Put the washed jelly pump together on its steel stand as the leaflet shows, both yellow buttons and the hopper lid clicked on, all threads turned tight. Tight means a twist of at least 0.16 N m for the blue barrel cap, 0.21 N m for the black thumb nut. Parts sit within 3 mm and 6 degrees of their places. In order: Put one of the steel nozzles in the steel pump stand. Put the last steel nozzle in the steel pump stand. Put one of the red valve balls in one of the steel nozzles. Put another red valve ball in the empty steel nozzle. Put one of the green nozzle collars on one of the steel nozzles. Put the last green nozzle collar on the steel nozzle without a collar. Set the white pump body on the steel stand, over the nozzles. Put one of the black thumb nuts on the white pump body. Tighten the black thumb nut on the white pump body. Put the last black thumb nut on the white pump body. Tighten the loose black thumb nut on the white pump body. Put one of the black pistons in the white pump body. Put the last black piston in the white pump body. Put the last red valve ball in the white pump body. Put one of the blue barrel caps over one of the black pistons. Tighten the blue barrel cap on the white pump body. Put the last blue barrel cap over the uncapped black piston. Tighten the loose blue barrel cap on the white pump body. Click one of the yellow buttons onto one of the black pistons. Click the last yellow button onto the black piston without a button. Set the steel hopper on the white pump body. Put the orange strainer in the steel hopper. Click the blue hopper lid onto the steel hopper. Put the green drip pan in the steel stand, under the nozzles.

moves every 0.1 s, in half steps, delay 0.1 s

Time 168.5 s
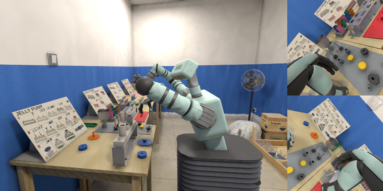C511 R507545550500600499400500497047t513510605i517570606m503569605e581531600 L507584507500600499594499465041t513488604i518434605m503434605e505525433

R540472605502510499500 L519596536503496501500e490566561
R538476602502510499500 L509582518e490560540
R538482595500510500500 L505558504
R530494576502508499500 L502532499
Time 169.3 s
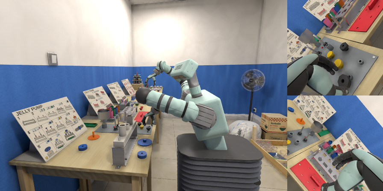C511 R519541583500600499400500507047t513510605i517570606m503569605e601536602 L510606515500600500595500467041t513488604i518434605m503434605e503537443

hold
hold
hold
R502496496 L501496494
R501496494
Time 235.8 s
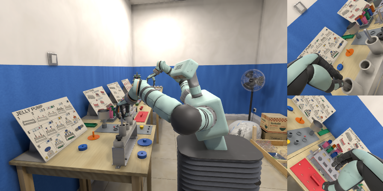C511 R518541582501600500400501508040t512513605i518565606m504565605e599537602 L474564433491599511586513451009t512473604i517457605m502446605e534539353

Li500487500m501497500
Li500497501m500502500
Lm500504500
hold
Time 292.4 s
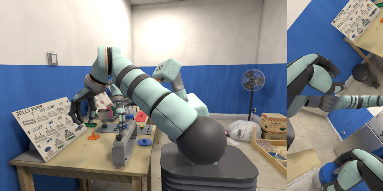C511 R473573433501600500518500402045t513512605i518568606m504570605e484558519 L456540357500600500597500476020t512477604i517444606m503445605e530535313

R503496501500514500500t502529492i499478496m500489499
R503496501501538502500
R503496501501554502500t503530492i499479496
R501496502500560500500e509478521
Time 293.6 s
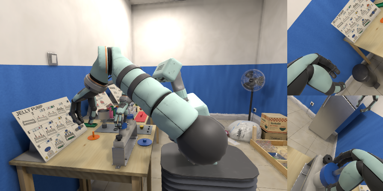C511 R474574432500600500453500411042t505512604i521566605m504568605e487548525 L457541356500600500597500476020t512477604i517444606m503445605e530535313

Rt520531490i495481495
Rt511516498i497490498m500495499
Rt499500500i500499500m500500501
Rt499499500i500501500m500501500
Rt500499500i500501500m500502500
R501496502t501499500i500502500m500502500
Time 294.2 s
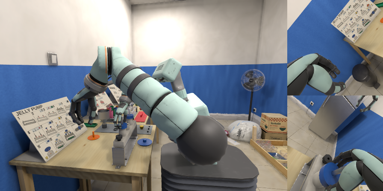C511 R473574432500600500453500412046t504510604i522568605m504569605e487547525 L457541356500600500597500476020t512477604i517444606m503445605e530535313

Rt501498500i500502500m500503500
Rt504491500i499508500m500508500
Rt506492500i497508500m500507500
Rt506496501i497504500m500503500
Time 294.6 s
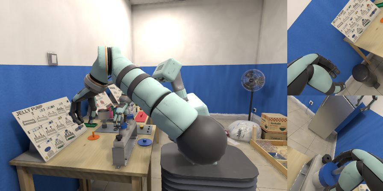C511 R473573432500600500452500412059t508503604i520575606m504576606e487547525 L457541357500600500597500476020t512477604i517444606m503445605e530535313

Rm500499500
Rt503501500i499499500
Rt502501500i499499500
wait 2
R504470502
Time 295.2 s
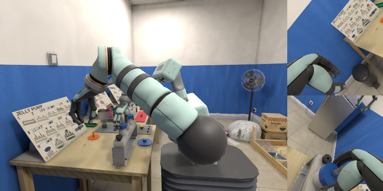C511 R473573432500600500452500412059t513503605i518575605m504575606e487547524 L457541357500600500597500476020t512477604i517444606m503445605e530535313

R503440505
R504414517
R506404534t500502500i500498500m500497500
R507432577t500504500i500496500m500495500
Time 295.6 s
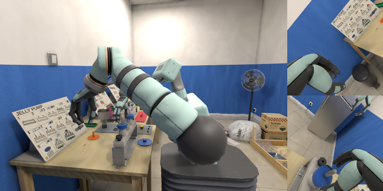C511 R473560435500600500452500412059t513504605i518575605m504575606e491537526 L457541356500600500597500476020t512477604i517444606m503445605e530535313

R510470618t500504500i500496500
R510496637t500504500i500495500m500495500e557532606
R512508638t500504500i500496500m500495500
R512514635t500504500i500496500
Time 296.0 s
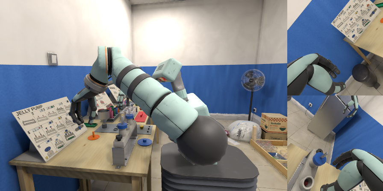C511 R475554459500600499452499412049t513508605i518569605m504569606e504541548 L457541357500600500597500476020t512477604i517444606m503445605e530535313

R512518631t500501500i500499500m500499500
R513526630t500508499i500494499m500497499
R512534628t500501500i500499500m500499500
R510544625t500506500i500496500m500498500
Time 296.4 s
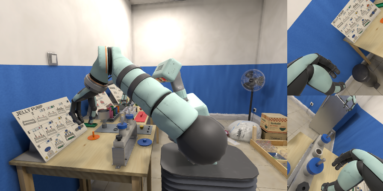C511 R477559488500600499452499412039t513513604i518564605m504565605e526547566 L457540357500600500597500476020t512477604i517444606m503445605e530535313

R510554618t500499500i500502500m500501500
R510566606
R509580594
R507592577
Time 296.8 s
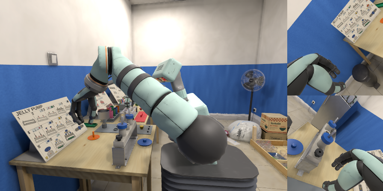C511 R478572512500600499452499412040t513513604i518566605m504566605e549547572 L457540357500600500597500476020t512477604i517444606m503445605e530535313

R506598561
R507602543
R505602530
R505584516
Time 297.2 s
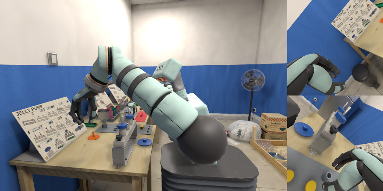C511 R479594524500600499452500412041t513513604i518566605m504566605e555546573 L457540357500600500597500476020t512477604i517444606m503445605e530535313

R503560505
R503530501
hold
hold
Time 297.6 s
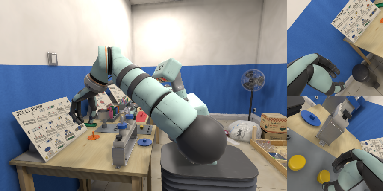C511 R479606526500600500452500412041t513513604i518566605m504566605e555550574 L457540357500600499597500476020t512477604i517444606m503445605e530535313

hold
R503498501
R503500501
R503510501500502500500
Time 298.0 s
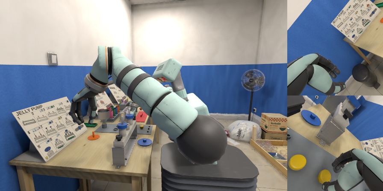C511 R479606526500600500452500412041t513513604i518566605m504566605e555550573 L457540357500600499597500476020t512477604i517444606m503445605e530535313

R502520499t500503500i500498500m500497500
R502522499501500502500m500499500
R503520501t500508500i500495500m500498500
R504512499t500501500i500500501
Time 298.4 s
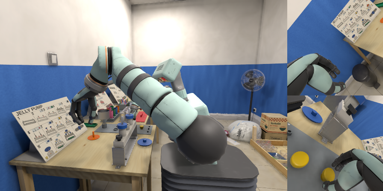C511 R479611525500600500452500412035t513516604i518564605m504564605e555552574 L457540357500600499597500476020t512477604i517444606m503445605e530535313

Rt500506499i500496499m500497499
Rt500498500i500499500m500499500
Rt500501500i500497500m500498500
Rt500503501i500496501m500496501
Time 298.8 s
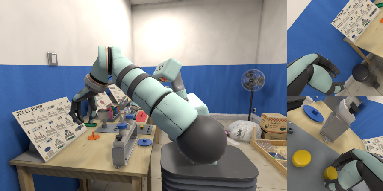C511 R479612525500600500452500412031t513518604i518561605m504562605e555553574 L457540357500600499597500476020t512477604i517444606m503445605e530535313

Ri500495500
Rt500504500i500497500m499495500
Rt500499500i500500499m499494500
Rt500502499i500497499m500499499
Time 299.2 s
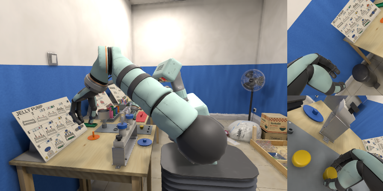C511 R479612525500600500452500412027t513519605i518559606m503558606e555553574 L457540357500600499597500476020t512477604i517444606m503445605e530535313

Rt500509498i500494499m500499499
Rt501517496i500491498m501498498
Rt501519495i499488497m500495498
Ri499488497
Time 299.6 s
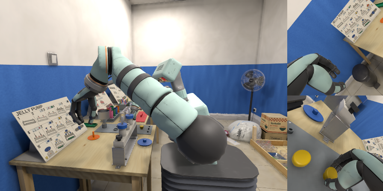C511 R479612525500600500452500412024t512521604i518558605m504558605e555553574 L457540357500600499597500476020t512477604i517444606m503445605e530535313

Rt502517495
hold
hold
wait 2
R500498500
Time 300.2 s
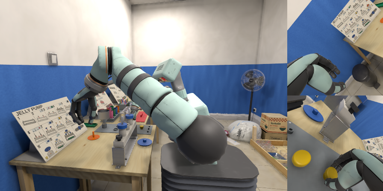C511 R479612525500600500452500412024t512522604i518558605m503558605e555553574 L457540357500600499597500476020t512477604i517444606m503445605e530535313

hold
R502496499
hold
hold
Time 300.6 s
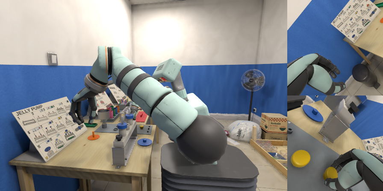C511 R479612525500600500452500412024t512522604i518558605m503558605e554553574 L457540357500600499597500476020t512477604i517444606m503445605e530535313

R503474501
R502448499
R503422493
R502402489
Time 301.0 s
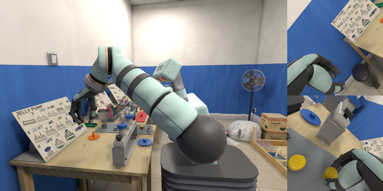C511 R479602525500600500452500413024t512522604i518558605m503558605e555548573 L457540357500600499597500476020t512477604i517444606m503445605e530535313

R502386477
R500376464
R498378446
R496386431e420520495
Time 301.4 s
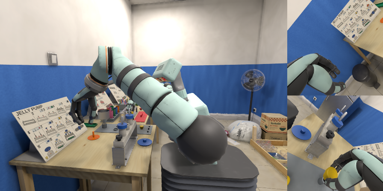C511 R479576517500600501452500413024t512522604i518558605m503558605e550547573 L457540357500600499597500476020t512477604i517444606m503445605e530535313

R495400415e402512485
R494412399
R495428386
R494442377
